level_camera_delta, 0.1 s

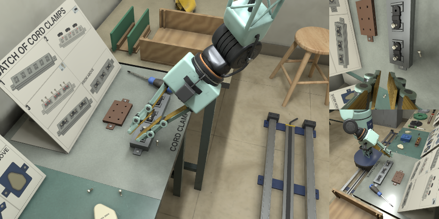R -67 635 545, -68 72 -14, 70 57 -43, 18. Camera 726, 0 71 70, 100 0 0

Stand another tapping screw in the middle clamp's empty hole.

R492501481524473488500
